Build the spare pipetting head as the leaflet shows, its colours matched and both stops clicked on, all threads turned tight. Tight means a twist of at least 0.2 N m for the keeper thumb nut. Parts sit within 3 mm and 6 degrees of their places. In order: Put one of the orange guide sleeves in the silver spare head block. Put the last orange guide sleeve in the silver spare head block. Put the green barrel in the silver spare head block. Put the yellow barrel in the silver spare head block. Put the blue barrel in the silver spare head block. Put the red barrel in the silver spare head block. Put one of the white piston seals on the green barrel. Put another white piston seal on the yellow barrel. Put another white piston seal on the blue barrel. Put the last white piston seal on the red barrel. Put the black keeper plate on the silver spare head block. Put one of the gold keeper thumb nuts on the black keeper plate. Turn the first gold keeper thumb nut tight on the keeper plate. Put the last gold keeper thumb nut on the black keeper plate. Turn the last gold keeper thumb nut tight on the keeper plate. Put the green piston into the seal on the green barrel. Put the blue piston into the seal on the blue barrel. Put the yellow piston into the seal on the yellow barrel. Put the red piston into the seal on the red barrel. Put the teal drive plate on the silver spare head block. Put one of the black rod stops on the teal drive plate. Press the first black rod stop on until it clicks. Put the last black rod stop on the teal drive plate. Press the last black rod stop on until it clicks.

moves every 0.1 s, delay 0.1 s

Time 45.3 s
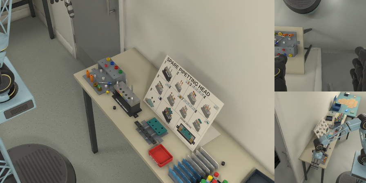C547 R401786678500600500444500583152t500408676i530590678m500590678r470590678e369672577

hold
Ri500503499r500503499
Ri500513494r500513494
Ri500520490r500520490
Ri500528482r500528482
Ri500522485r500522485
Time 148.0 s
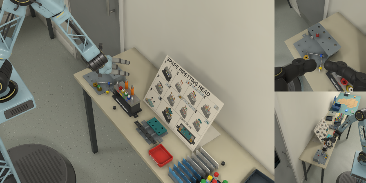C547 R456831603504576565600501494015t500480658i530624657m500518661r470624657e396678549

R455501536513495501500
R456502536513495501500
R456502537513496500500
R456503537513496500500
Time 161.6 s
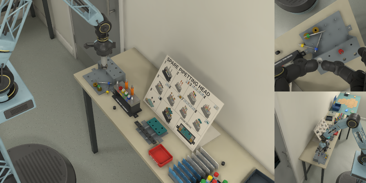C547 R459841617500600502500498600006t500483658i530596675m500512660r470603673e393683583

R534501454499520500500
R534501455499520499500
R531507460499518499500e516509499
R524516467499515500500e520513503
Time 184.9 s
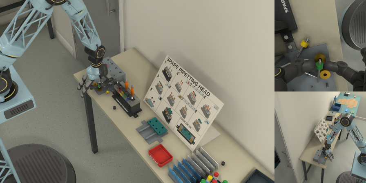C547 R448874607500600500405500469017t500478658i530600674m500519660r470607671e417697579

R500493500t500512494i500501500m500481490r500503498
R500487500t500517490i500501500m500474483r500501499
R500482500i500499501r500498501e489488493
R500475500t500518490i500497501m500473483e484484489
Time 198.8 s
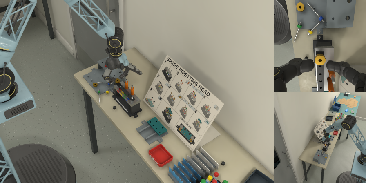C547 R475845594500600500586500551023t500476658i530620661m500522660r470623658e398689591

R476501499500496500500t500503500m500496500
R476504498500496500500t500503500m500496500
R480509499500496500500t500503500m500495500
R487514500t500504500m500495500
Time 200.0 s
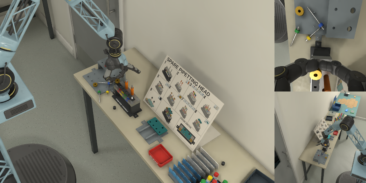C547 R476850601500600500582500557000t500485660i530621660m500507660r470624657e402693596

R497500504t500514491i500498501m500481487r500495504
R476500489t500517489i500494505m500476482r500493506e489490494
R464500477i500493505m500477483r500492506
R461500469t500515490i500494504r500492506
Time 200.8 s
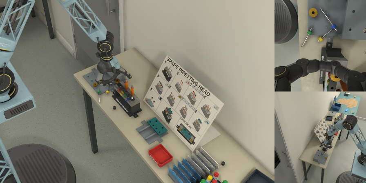C547 R464850593501600501582499557000t500488657i530609669m500504658r470611667e397687590

R537500521t500500499i500492505m500500499r500492505
R538500524t500498500i500494503m500503501r500492504
R533500524i500501499m500502501r500495503
R519500516t500508495i500507495m500492494r500503499e506510511
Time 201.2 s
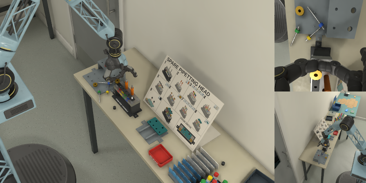C547 R475851601500600499582501558000t500484658i530599675m500505658r470602673e402693596

R498500505t500515491i500505497m500482487r500504498e497500504
R477500489t500517489i500499500m500479484r500499500e489490494
R465500477t500515491i500495503m500480486r500495502
R462500469i500494503r500494503
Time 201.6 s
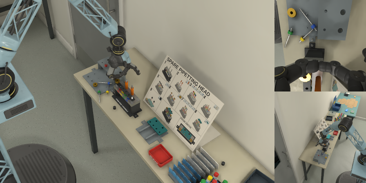C547 R476851603500600499582501557000t500487656i530604672m500504657r470603672e401694598

R468500471i500494503m500479486r500495503
R490500484t500510494i500491504m500484490r500491504
R513500500t500507496i500491504m500490494r500491504
R530500514t500503499i500491504m500496498r500491504
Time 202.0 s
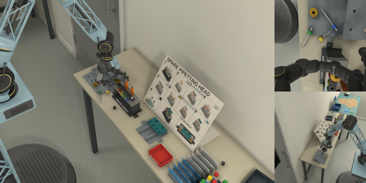C547 R464851593500600500582500557000t500487656i530596676m500504657r470595676e397688591

R537500521t500499500i500491503m500502501r500491503
R538500524t500498501i500500499m500504502r500501500
R534500524t500498500i500511495m500503501r500511495
R519500517t500507496i500518492m500492495r500518492
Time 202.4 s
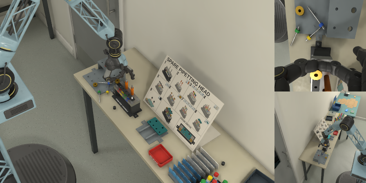C547 R475851601500600499582501558000t500484657i530586680m500506658r470586680e402693596

R498501506t500515491m500482487
R477500489t500517490i500504498m500478485r500505498e489490495
R465500477i500497502r500497501
R462499469t500514492i500494503r500494503
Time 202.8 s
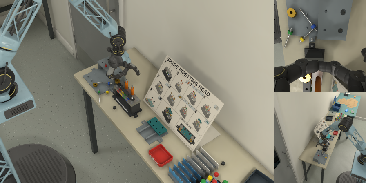C547 R476851603500600499582501557000t500487656i530602673m500504656r470602672e402694597

R469500471t500514492i500495503r500495503
R490500484t500511494i500491504m500485490r500491504
R512500500t500506496i500491504m500490494r500491504
R529500514t500502498i500491504m500496498r500491504
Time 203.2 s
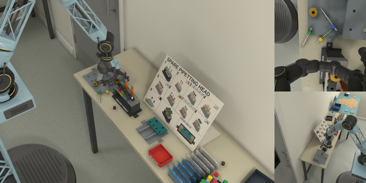C547 R465851594501600500582500557000t500487656i530596676m500504657r470596676e397688591

R534500518t500498500i500491503m500502501r500491503
R525500513t500498500i500501499m500504502r500501499
Rt500498500i500511495m500504502r500511495
Rt500507497i500518492m500493496r500519492
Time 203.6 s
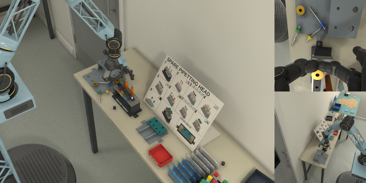C547 R474851599499600499582501558000t500484657i530586680m500505657r470585680e401692595

Rt500515492m500482488r500514494
R505500500t500518490i500504498m500478484r500504498
R514499506t500517491i500497501m500482487r500497501
R526499516t500517491i500495502r500495502
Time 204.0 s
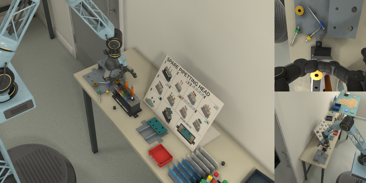C547 R474851599500600499582500557000t500484656i530602673m500502656r470602673e401692595

R525500518i500495502m500482487r500495502
R509501511m500481487
R487501497t500516491i500497502e493495499
R470500483i500498501m500480486r500498501e487486491
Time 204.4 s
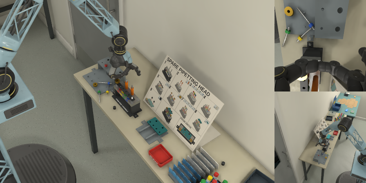C547 R480851605500600499582501557000t500486656i530597675m500503657r470596675e403695598

R462500473t500516491e484482484
R462499467m500479486e485481480
R479500476t500512493i500492503m500484490r500492503
R502500492t500508495i500491503m500490493r500491504
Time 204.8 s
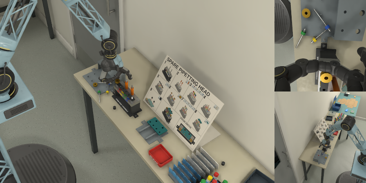C547 R467851596500600500582500557000t500487657i530595676m500503657r470595676e398689593

R523501508t500504497i500491503m500495497r500491503
R534500518t500500499i500491503m500502500r500491503
R538499523t500498500i500504499m500504502r500503499
R539500525i500514495r500514495
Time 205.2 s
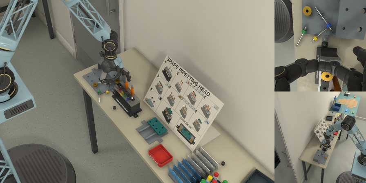C547 R471851597500600500582500558000t500485657i530585679m500504657r470585680e400691594

R529500524t500509495i500521491m500497498r500521491
R514503519t500526487i500516492m500485491r500517492
R494505507t500540479i500506497m500477483r500506497
R478505494i500498501m500481487r500498501
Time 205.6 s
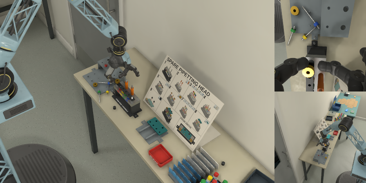C547 R478850602498600498582503557017t500462665i530602673m500502656r470602673e403695598

R467503479t500528485i500494503m500491494r500494503e485483485
R462499468i500493503m500486493r500494503e484481481
R478499475i500495503r500495502e492488486
R502500491t500518488i500491504m500488494r500491504
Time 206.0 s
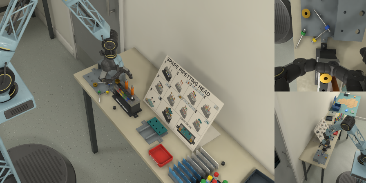C547 R467851596500600500582500557000t500482661i530598674m500500653r470599674e398689593

R523500507t500514490i500491504m500493497r500491504
R534500519t500510493i500491504m500498501r500491504
R539500524t500506495i500491503m500503504r500491503
R538500525t500505496i500501499m500505505r500501500
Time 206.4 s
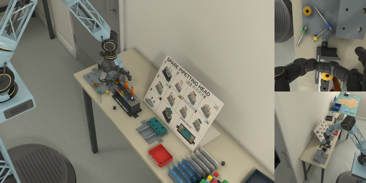C547 R471851597500600500582500558000t500482661i530589679m500501654r470590678e400691594

R528500522t500509494i500513494m500502503r500513494
R509502513t500508496i500521491m500499500r500520491
R487500497t500507496i500520491m500496498r500519490
R470499483t500507497i500513493r500513493
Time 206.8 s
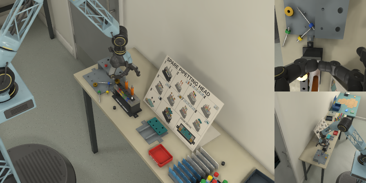C547 R480851605500600499582501557000t500484658i530597675m500504658r470597675e403696598

R462500473i500507495m500495497r500508495e484482483
R463500468t500507497m500493497e484482482
R479500476t500507496m500492496e492490488
R502499491t500503498i500492505m500499500r500492505
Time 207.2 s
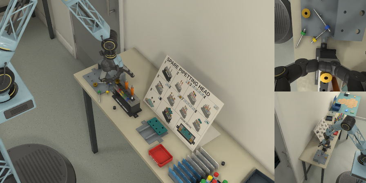C547 R467851596500600500582500557000t500486658i530610668m500504658r470611668e398689593

R522500508t500501499i500494504m500500501r500492505
R533500518i500496503m500501501r500496503
R538500523t500501498i500502499m500501500r500502499
R538500525i500504498r500504497
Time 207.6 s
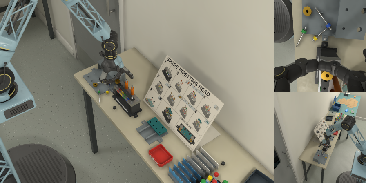C547 R471851597500600500582500558000t500485659i530605671m500504658r470605671e400691594

R533500522t500510494i500505497m500495497r500504497
R524503516t500525487i500502498m500487492r500502498
Rt500534484i500499500m500487492r500500501
R514505508t500537483i500497502m500490494r500498502
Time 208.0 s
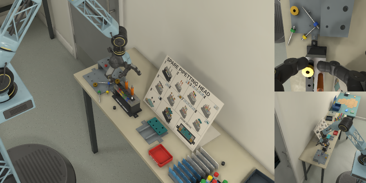C547 R478850602497600498583503556017t500460666i530609669m500500656r470609668e403695598

Rt500538483i500497502m500496498r500496502
Rt500538483i500497502m500498500r500499501
Rt500539482i500497502m500498500r500498501
Rt500540482i500497502r500497502
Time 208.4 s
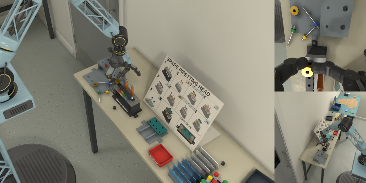C547 R478850602497600498583504556007t500461666i530606670m500491651r470606671e404696598

Rt500540481i500497502m500497499r500499500
Rt500541481i500497501m500497499r500498501
Rt500541480i500497501m500498498r500498501
Ri500497501m500498498r500496502
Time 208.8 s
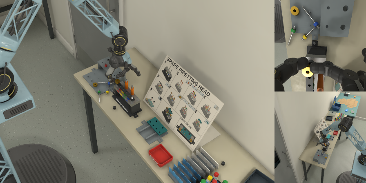C547 R478850602497600498583504556004t500461666i530603673m500489650r470605671e404696598

Rt500541479i500498501r500496502
R515505510t500542478i500498501m500498499r500496502
Ri500498501r500496502
Rt500543478i500498501m500498499
Rt500543477i500497502r500497501
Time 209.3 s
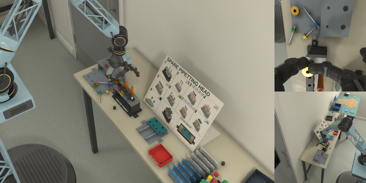C547 R478850602497600497583504556001t500462667i530599674m500486648r470600674e403696598

Rm500498499r500497501
Ri500497501r500497501
Ri500498501
hold
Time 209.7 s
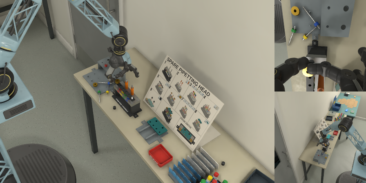C547 R478850602497600497583504556000t500463667i530595676m500484647r470595676e403696598

Ri500499500
hold
hold
hold
hold
hold
Rr500499501
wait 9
R510505513503498496500
R502505513
R489505503503498496500
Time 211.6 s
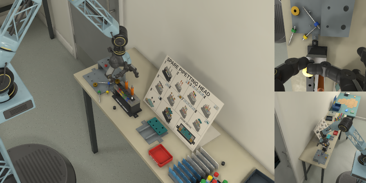C547 R478850602497600497583504556000t500463667i530594676m500484647r470594677e403695598

R476504492m500501500e487485487
R463501471t500519489i500494503m500506509r500494502e485481481
R466498468i500492503r500491503e487482480
R488501482t500513491i500491503m500506511r500491503e497492488
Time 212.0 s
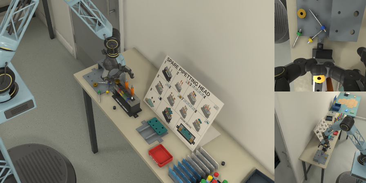C547 R469851598500600500582500557000t500482662i530594676m500491645r470594677e398690594

R511501498t500509493i500491503m500510513r500491503e506503500
R527501513t500507494i500502500m500512513r500502499e512512511
R535500522i500513495r500513495e514516516
R539501524t500508494i500519492r500519492e517519517
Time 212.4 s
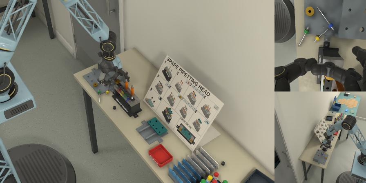C547 R469851596501600500581499558000t500482663i530584680m500492645r470584680e399689592

R533502525i500517492m500511513r500518492e515518515
R523503522t500516492i500515492m500506510r500515492e509511510
R508505516t500525489i500511494m500497501r500511493e501503505
R488506502i500508495r500508495e493493495
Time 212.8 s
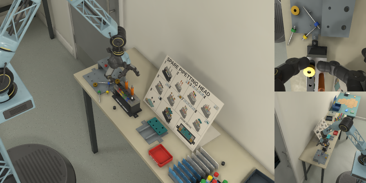C547 R478850602498600498582502557017t500462667i530605671m500503658r470605671e403695598

R469505482t500518492m500498498e488485486
R461498468m500497497e484479478
R466499468m500495497e487482479
R487501482t500509494i500499500m500493496r500499501e496493489
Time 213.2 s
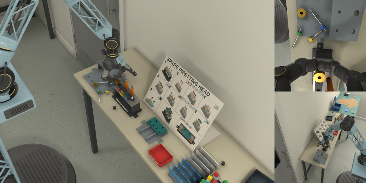C547 R469851598501600500582500557000t500485660i530612666m500504658r470613666e399690594

R510500498t500505496i500492505m500498499r500492505e506503501
R528500513t500503497m500501501e513512510
R536500521i500496503r500496502e515516515
R538500524t500503497i500501500e516518516
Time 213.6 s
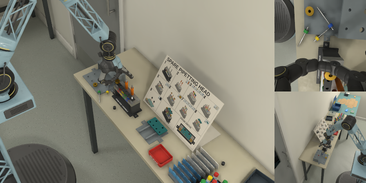C547 R469851596501600500581499558000t500486660i530607670m500504658r470607670e399690593

R535500524i500503498m500499501r500503498e515517515
R524501522t500515492i500504497m500496497r500504497e508511510
R502503509i500504498m500495496r500504498e499502504
R479500490t500509496i500503498m500494496r500503498e491490493
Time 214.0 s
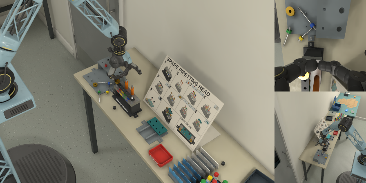C547 R480851605500600499582500557000t500484659i530608669m500504659r470608669e403696598

R466500478m500493496e486482485
R461500470t500508496i500499500m500492496e484480480
R466500470t500508496i500499500m500490496r500499501e487484481
R487500482t500506496i500493504m500493496r500493504e496493490
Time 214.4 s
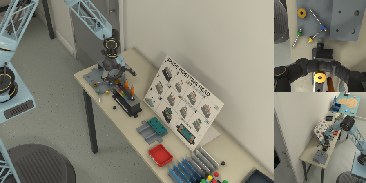C547 R469851598501600500582499558000t500487658i530611667m500505658r470611667e399690594

R511500498t500502499i500492505m500499500r500492505e506504501
R529500513t500501499i500494504m500501500r500492505e513512511
R536500520t500501498i500499501r500499501e515516515
R539500524t500501498i500503498r500503498e516518517
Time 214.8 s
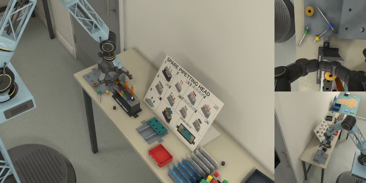C547 R469851596501600500581499558000t500486659i530604671m500505659r470604671e399690592

R537500525i500504497m500498500r500505497e515518515
R531501521t500518491i500505497m500489495r500506497e512513510
Rt500532484i500502499m500483490r500502499e508508505
Rt500539482i500499501m500485491r500498501
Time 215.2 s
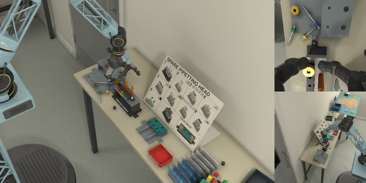C547 R478850602498600499582502557020t500461666i530607669m500503658r470608669e403695598

Rt500540481i500496503r500498501
Rt500541481i500495503m500496499r500496502
Rr500496502
Rt500542480i500496502m500498500r500495503
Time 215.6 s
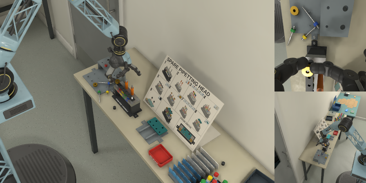C547 R478850602497600498583504556005t500461666i530606671m500489649r470607670e403696599

Rt500542480m500497499r500496502
Rt500543479i500497502r500497502
Ri500497502m500498498r500497501
Rt500543478i500497502m500498499r500497501
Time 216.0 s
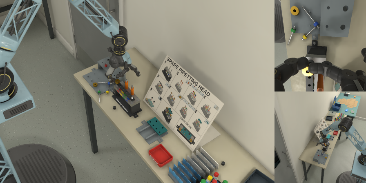C547 R478850602497600498583504556002t500461667i530602673m500486649r470602673e403696599

Rt500543477i500497501m500498498r500497501
Rt500544477m500498499r500498501
Ri500497501r500498501
Rt500544476m500498499r500497502
Rt500544476i500498501m500499499
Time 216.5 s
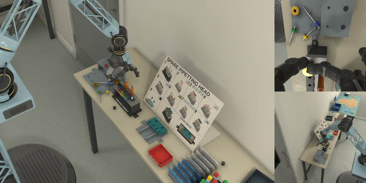C547 R478850602497600498583504556000t500462667i530597675m500484647r470598675e403696599

Ri500498501r500498501
Ri500498501r500498501
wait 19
R511506513
R503506513
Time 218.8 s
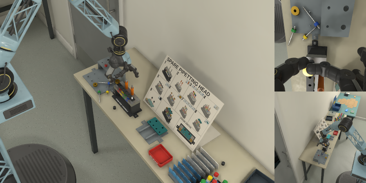C547 R478850602497600498583504556000t500463667i530595676m500483646r470595676e403696599

R490506504
R477505493
R464502472t500519489i500492503m500508510r500493503
R466498468t500514491i500491504m500508512r500491504
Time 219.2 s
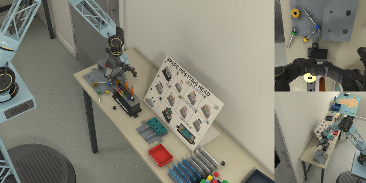C547 R474852602499600499582501557000t500482662i530595676m500489644r470594676e400693597

R488500482t500512492i500491503m500509513r500491503
R511501498t500509494i500491503m500512514r500492503
R527500513t500507494i500506498m500513514r500506497
R534500522t500507494i500518493m500514514r500518492e514517517
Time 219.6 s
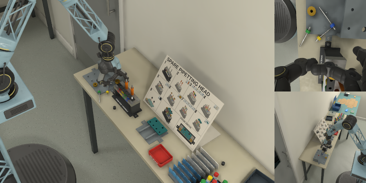C547 R467851594501600500582499558000t500483663i530585680m500491645r470585680e398689591

R539502525i500524489r500523489e516520520
R533502526i500519490m500509513r500519490e514519518
R523504523t500517492i500513492m500505510r500514492e509512512
R507506516t500526489i500509494m500498502r500509494
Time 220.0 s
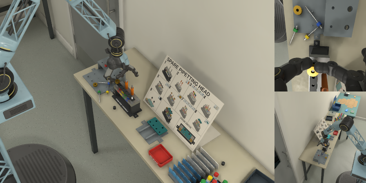C547 R477849601499600499582501557010t500467666i530605671m500500656r470605671e402694597

R487507502t500532487m500496498
R473507489i500502498m500499498r500502499
R463501470m500499498
R466498468t500510494i500499501m500496497r500499501
